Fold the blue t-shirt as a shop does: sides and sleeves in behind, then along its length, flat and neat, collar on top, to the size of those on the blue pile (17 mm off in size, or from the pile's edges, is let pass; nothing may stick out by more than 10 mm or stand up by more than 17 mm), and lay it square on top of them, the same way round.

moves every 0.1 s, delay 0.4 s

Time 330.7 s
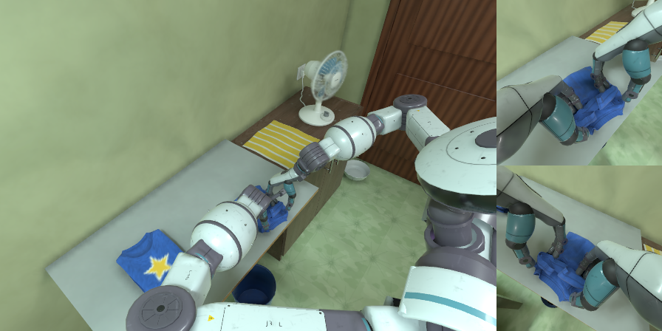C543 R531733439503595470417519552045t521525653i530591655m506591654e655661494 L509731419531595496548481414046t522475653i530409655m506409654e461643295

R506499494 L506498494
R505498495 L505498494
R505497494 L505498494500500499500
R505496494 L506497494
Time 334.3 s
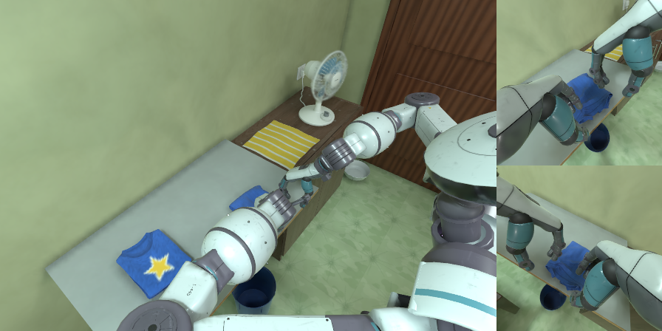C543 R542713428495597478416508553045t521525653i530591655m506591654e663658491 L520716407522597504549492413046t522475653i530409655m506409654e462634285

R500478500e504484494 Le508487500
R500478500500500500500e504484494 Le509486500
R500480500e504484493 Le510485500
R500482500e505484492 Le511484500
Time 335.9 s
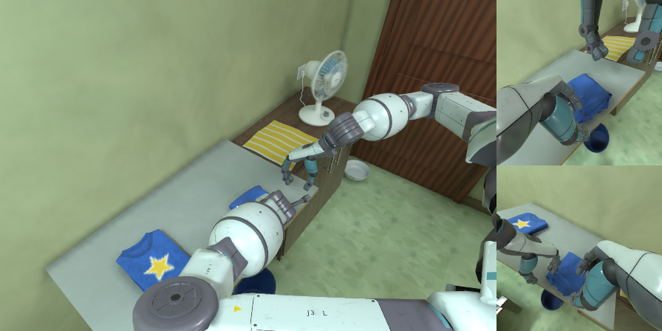C543 R542691428496597478416509553045t521525653i530591655m506591654e668642482 L520717407522597504549493413046t522475653i530409655m506409654e474616286

R499499500499500500500 L503500498502499502500t500508500i500492500m500492500
L504501497504498504500t500510500i500490500m500490500
R500499500500500500500 L505502495506498505500t500511500i500490500m500489500
L506501495507497506500t500511500i500490500m500489500
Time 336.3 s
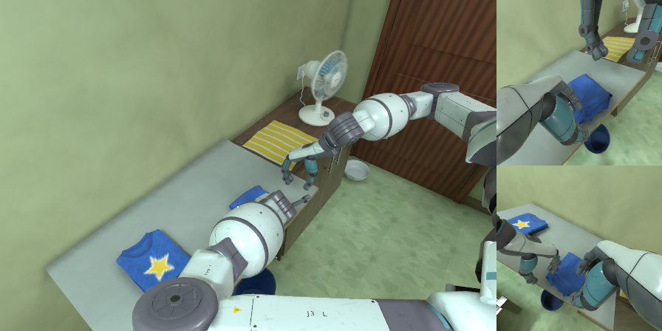C543 R542690428496597478416509553045t521525653i530591655m506591654e668642482 L520716407522598505549494413047t522475653i530408655m506408654e474616286

L507502494508497506500t500511500i500489500m500489500
L508504494508497507500t500511500i500489500m500490500e503526488
R500500500 L508505493509496508500t500511500i500489500m500490500e505528488
L508505493510496509500t500511500i500490500m500490500e507531488
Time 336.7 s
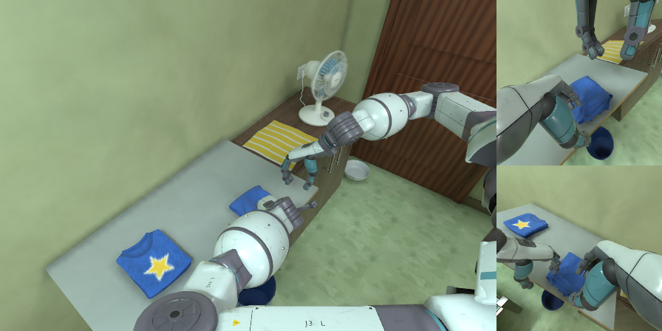C543 R542690428496597477416509553045t521525653i530591655m506591654e668642482 L521717406516598512552502414071t521487653i530396655m506396655e474621283

L508505493511496509500e508534487
L510508493512496509500m500496500e510536489
L509509493512496510500e512537490
L509508493513496511500e513536490
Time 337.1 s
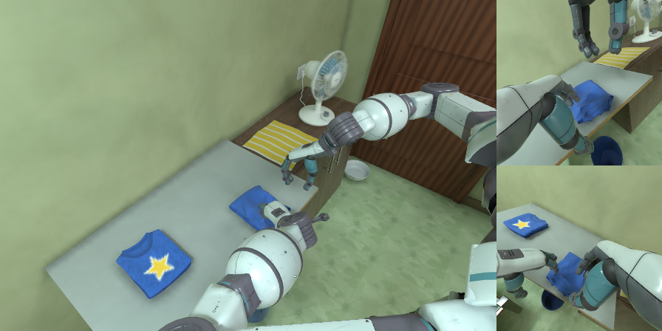C543 R542690428496597477416509553045t521525653i530591655m506591654e668642482 L524718404505597524555518419100t521502654i530381655m506382655e475632277

L509511493513496510500e514537492
L508512494513496510500e515536493
L507513495512496510500e516533495
L507514495512497510500e516531497
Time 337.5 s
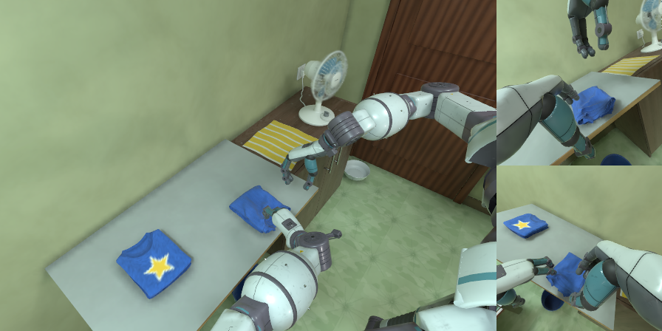C543 R542690428496597477416509553045t521525653i530591655m506591654e668642482 L527721401490591540556539427110t521507654i530377655m506377655e479646272

L507515495512497510500e515530499
L506516496512498510500
L505516497511498510500
L504516498511498509500
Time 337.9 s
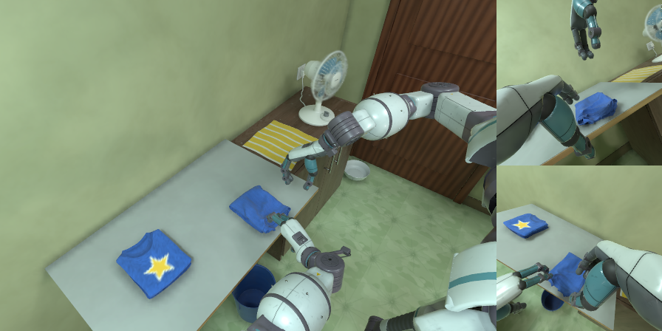C543 R542690428496597477416509553045t521525653i530591655m506591654e668642482 L529725399475580555553559439110t521507654i530377655m506377655e485660269

L504516498511498508500e514522506
L503516499510498508500e513519508
L503515499509499508500e512518508
L502515499508499507500e512517508
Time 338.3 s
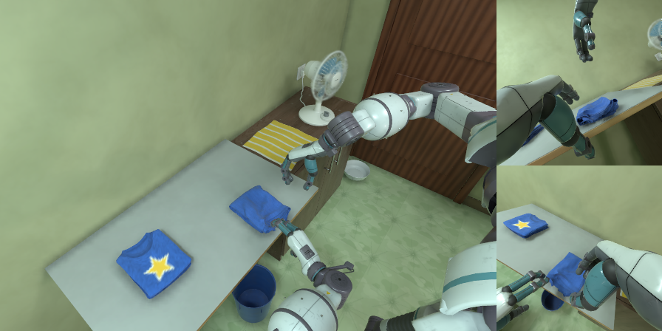C543 R542690428496597477416509553045t521525653i530591655m506591654e668642483 L531731398463565566545575451110t521507654i530377655m506377655e491672269

L502514499508499506500e511516508
L501512500507499506500
L501511500506499505500
L501510500505499504500
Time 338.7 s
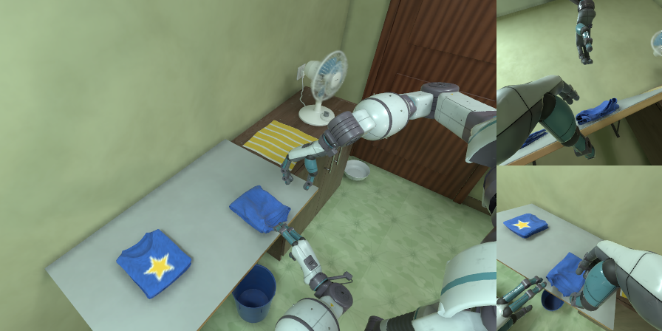C543 R542690428496597477416509553045t521525653i530591655m506591654e668642482 L532736398455550574537586464110t521507654i530377655m506377655e497681271

L501508500504500504500
L501506500504500503500
L500505500
L500504500501499501500
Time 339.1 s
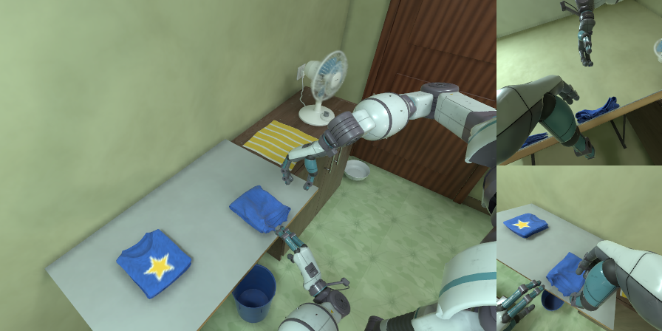C543 R542690428496597477416509553045t521525653i530591655m506591654e668642483 L532741398450539578530592474110t521507654i530377655m506377655e502687274

hold
hold
hold
hold
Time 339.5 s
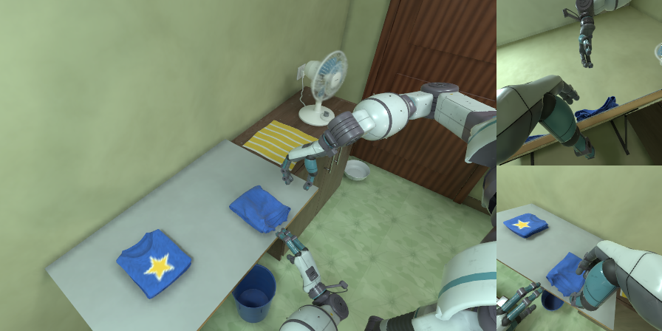C543 R542690428496597477416509553045t521525653i530591655m506591654e668642483 L533743398449533579527594478110t521507654i530377655m506377655e504690276

hold
R500500499
R499501498498501500500
R499501496497502501500
R498502493495502501500
R498503490493503502500e501499500
R497503488491504502500e501499500
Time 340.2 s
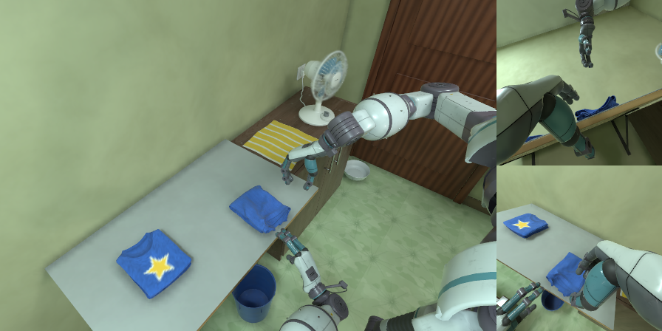C543 R542690428496597477416509553045t521525653i530591655m506591654e668642483 L532743398448533579526594478110t521507654i530377655m506377655e505690276

R497503486489505502500e501500500
R497503484487506502500e501501499
R497504483486507502500e502502499
R496502481484507502500e502501499
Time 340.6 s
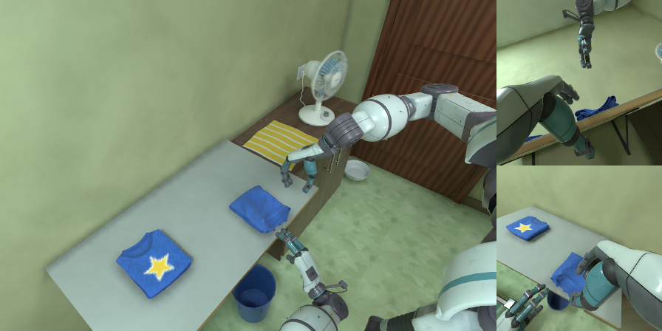C543 R541691425493595470418512555045t521525653i530591655m506591654e668642482 L532743398448533579526594478110t521507654i530377655m506377655e505690276

R496503479482508501500e501502499
R496502478480510501500e502502499
R496501477478511500500e502502499
R496500477476512499500e503503499
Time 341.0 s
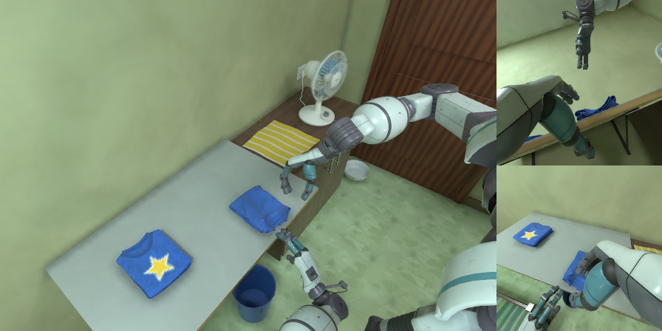C543 R539692417487588455422519560045t521525653i530591655m506591654e668643482 L532743398448533579526594478110t521507654i530377655m506377655e504690276

R496498477475512499500e503503498
R496497477473513498500e503503499
R496497478471514497500e503503499
R496497480470515496500e503503499
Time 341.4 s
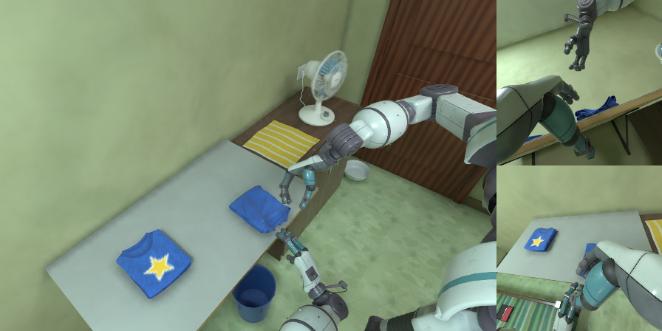C543 R537692407479572434431536562045t521525653i530591655m506591654e669644482 L532743398448533579526594478110t521507654i530377655m506377655e505690276

R497495483469516494500e504502498
R497495484468516493500e504503498
R497494486466516492500e503503498
R497495489465516490500e503504499
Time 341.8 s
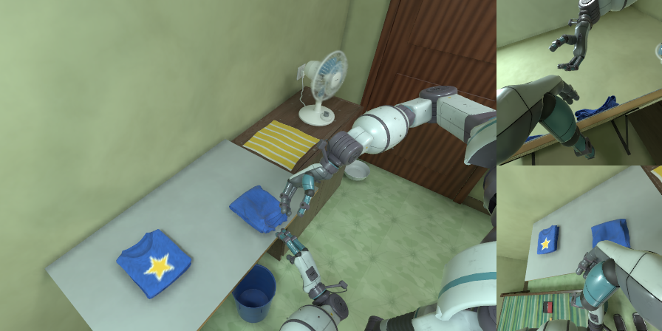C543 R535690396465543417444562555045t521525653i530591655m506591654e670645481 L533744398448533579526594478110t521507654i530377655m506377655e505691276

R497496493464516489500e503503499
R497497495463516488500e504503499
R498497498462516487500e504503498
R499499500462516487500e504503498
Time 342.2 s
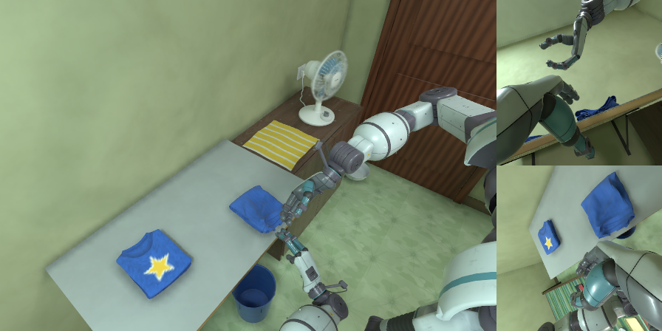C543 R532686389447506416462587530045t521525653i530591655m506591654e671647480 L532743398448533579526594478110t521507654i530377655m506377655e505690276

R500502503461516486500e504503498
R500503505460515486500
R500506507460514485500
R501507508460514485500
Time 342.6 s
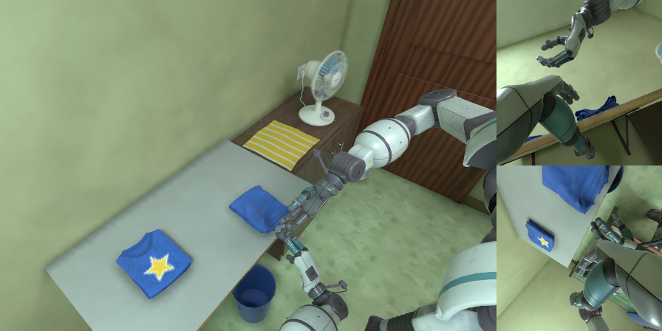C543 R530683388426475437480597485045t521525653i530591655m506591654e672648480 L532743398448533579526594478110t521507654i530377655m506377655e505690276

R503509509460513486500
R504511510460513487500e502502499
R505512511460513487500e502502499
R505513512460512488500e503503498
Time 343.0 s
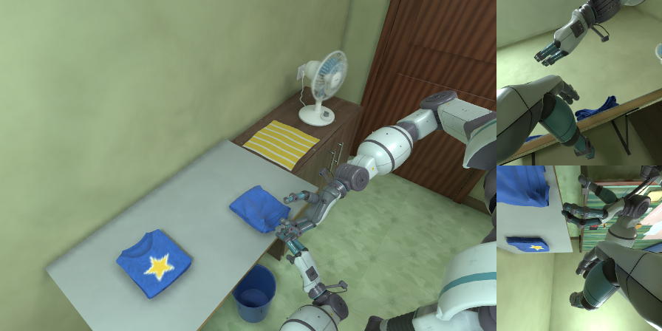C543 R529684392409466475490576436045t521525653i530591655m506591654e674650479 L532743398448533579526594478110t521507654i530377655m506377655e505690276

R506514512461512490500e503504498
R508516512462512491500e503504498
R509517512462512491500e503504498
R510516513463512493500e504503498
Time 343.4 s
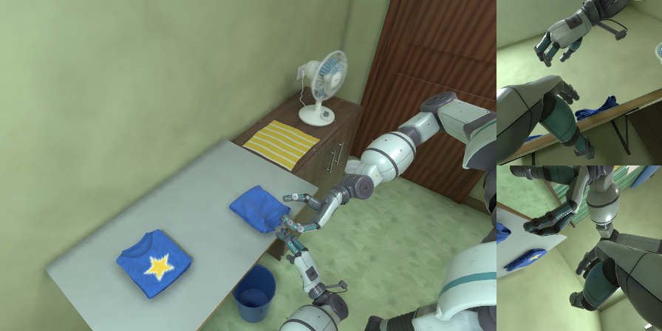C543 R530689398402482511484529406045t521525653i530591655m506591654e675651478 L532743398448533579526594478110t521507654i530377655m506377655e505690276

R511516513465512494500e504503498
R511516513466511495500e503503498
R512516513467511496500e503504498
R512515513469512498500e503504498
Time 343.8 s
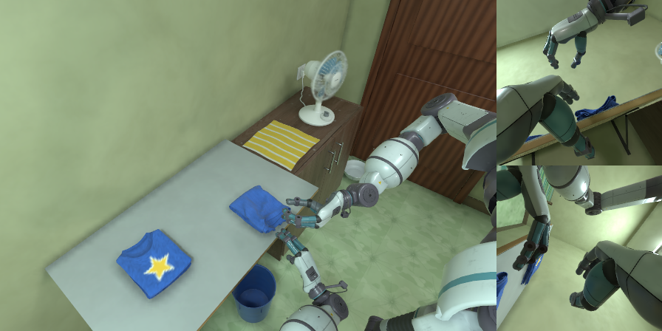C543 R534696404406509532467477409045t521525653i530591655m506591654e676653477 L532743398448533579526594478110t521507654i530377655m506377655e505690276

R513514512471512499500e502504498
R513512512473511500500e502503498
R513514512475511500500e502503498
R512512512477511501500e502503498
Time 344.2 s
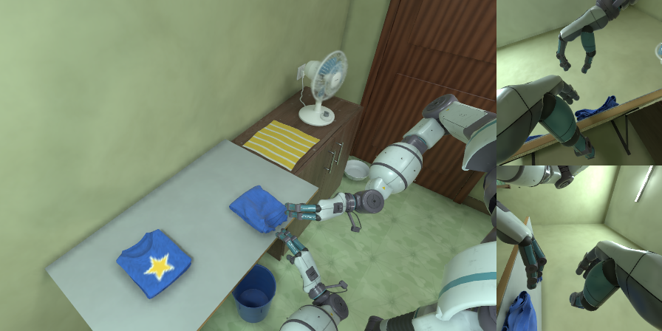C543 R539704410413534536450439438045t521525653i530591655m506591654e678653477 L532743398448533579526594478110t521507654i530377655m506377655e505690276

R512511511479510501500e502503498
R513512510481510501500e502503499
R512510510483509502500e501503499
R511508510485509502500e501502499
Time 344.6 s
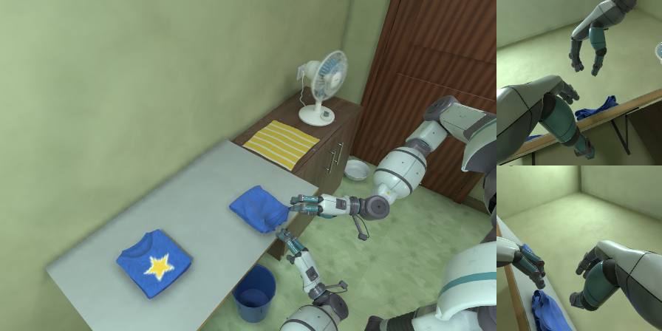C543 R545711415419549532443421477045t521525653i530591655m506591654e679654476 L532744398448533579526594478110t521507654i530377655m506377655e505690276

R511508509487508502500e501503499
R510506507489507502500e501502499
R508505506490506502500e501502499
R506503506492505502500e500501499
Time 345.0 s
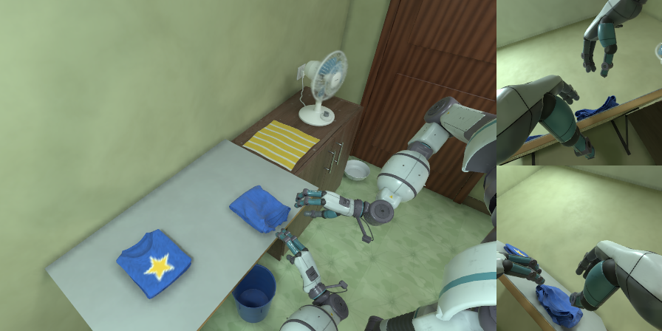C543 R551715420422556527444418509045t521525653i530591655m506591654e680655475 L532743398448533579526594478110t521507654i530377655m506377655e505690276

R506505505494505501500e500502499
R505503503496504501500e500502499
R503501502497502501500e500501500
R502501501498501500500
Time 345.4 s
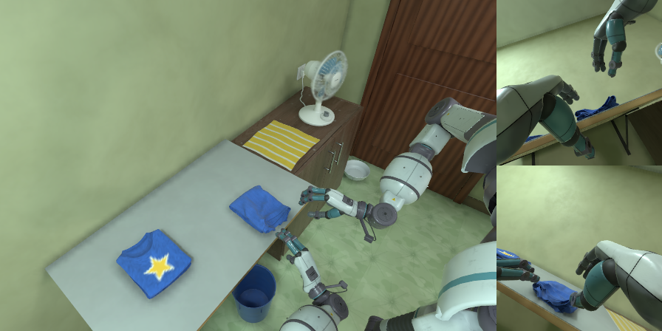C543 R555718423423558525449419529045t521525653i530591655m506591654e681656475 L532743398448533579526594478110t521507654i530377655m506377655e505690276

hold
hold
hold
R500502500t500499500i500501500
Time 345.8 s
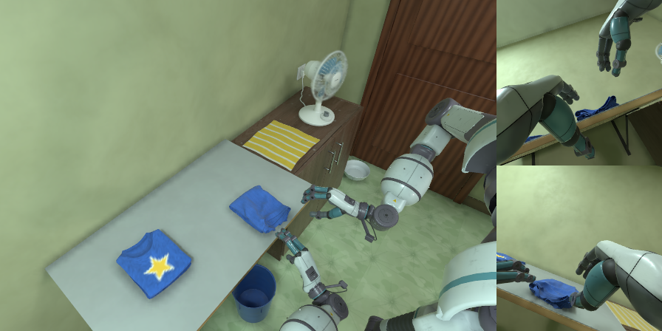C543 R557719424423559525452421538045t521525653i530591655m506591654e681656475 L532743398448533579526594478110t521507654i530377655m506377655e505690276

R499503499501500501500t500496500i500504500m500504500
R499504499t500492500i500507500m500507500
R499506498502500502500t500490500i500510500m500510500
R499508497502500502500t500489500i500511500m500511500
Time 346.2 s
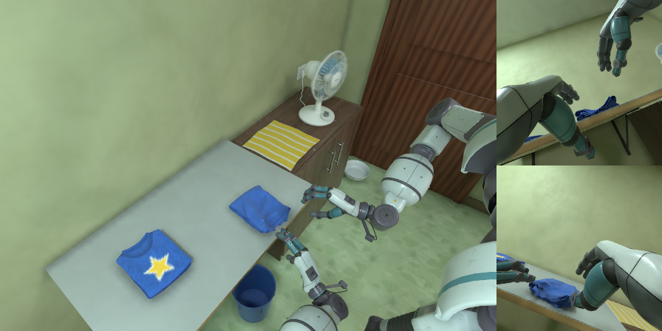C543 R557720424423559524452421539045t521525653i530591655m506591654e681656475 L532743398448533579526594478110t521507654i530377655m506377655e504690276

R499510497502501502500t500489500i500511500m500511500
R498511497503501503500t500489500i500511500m500511500
R498513497504500503500t500489500i500510500m500511500
R498514497504500503500t500488500i500510500m500511500
